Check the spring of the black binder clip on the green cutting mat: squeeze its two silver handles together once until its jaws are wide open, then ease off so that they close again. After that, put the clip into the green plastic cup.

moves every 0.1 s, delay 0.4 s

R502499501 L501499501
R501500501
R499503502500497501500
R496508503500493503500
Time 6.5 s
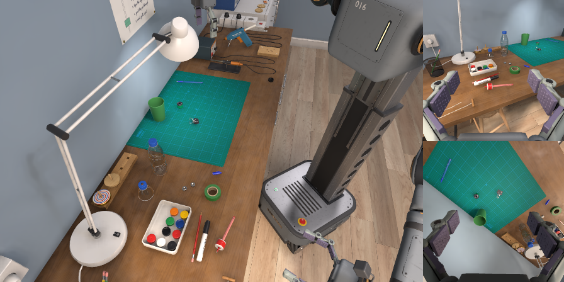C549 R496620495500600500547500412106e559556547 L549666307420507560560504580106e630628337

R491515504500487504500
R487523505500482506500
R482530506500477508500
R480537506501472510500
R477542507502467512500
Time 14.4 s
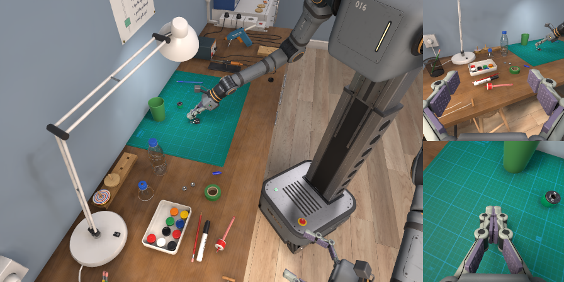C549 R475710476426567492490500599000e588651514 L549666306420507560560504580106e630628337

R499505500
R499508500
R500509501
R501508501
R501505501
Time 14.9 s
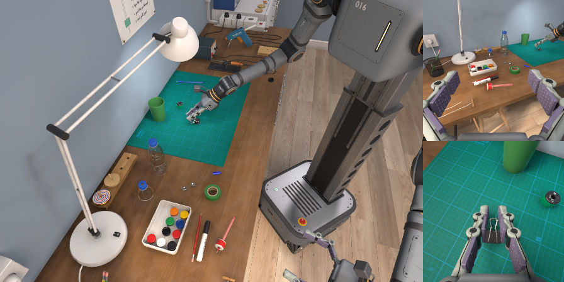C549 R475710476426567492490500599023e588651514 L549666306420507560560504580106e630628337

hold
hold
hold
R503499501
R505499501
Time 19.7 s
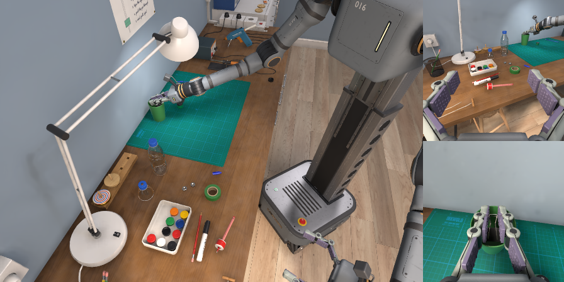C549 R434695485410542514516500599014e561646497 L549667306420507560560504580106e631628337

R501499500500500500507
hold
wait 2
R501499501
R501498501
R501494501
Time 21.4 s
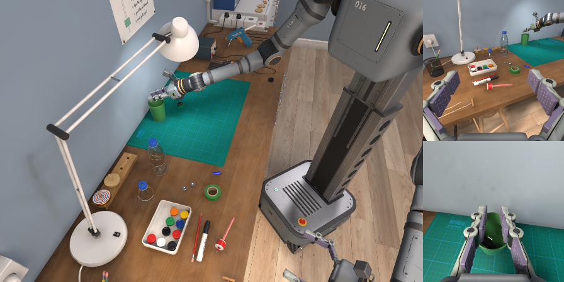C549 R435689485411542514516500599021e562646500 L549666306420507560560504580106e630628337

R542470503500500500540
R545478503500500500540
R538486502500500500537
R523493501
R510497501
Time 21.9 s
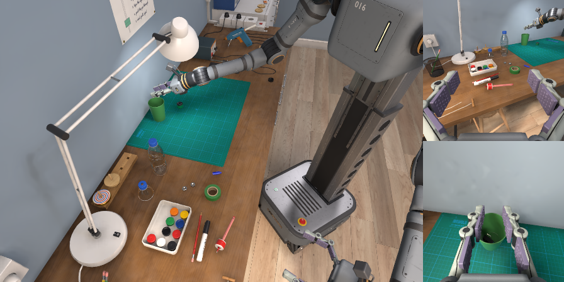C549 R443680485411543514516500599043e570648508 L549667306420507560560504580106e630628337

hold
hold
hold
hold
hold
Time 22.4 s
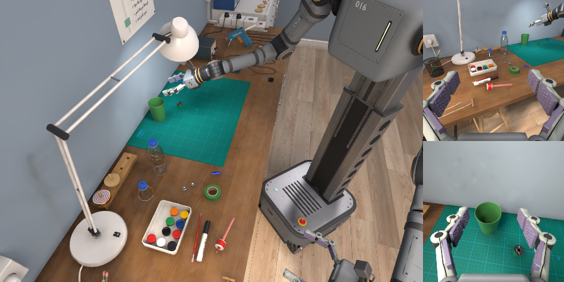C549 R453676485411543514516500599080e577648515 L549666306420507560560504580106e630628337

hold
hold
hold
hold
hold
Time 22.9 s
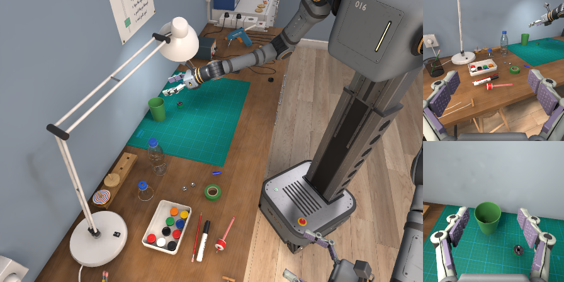C549 R453676486411543514516500599080e577648515 L549666306420507560560504580106e630628337

hold
hold
hold
hold
hold
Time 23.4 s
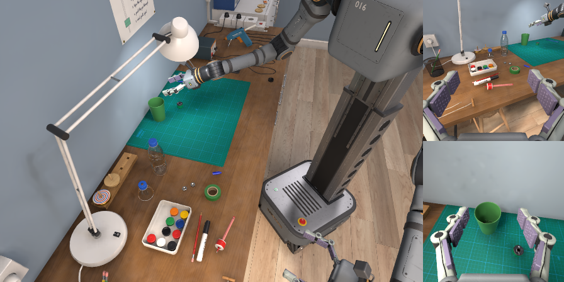C549 R453676486411543514516500599080e577648515 L549666306420507560560504580106e630628337

done
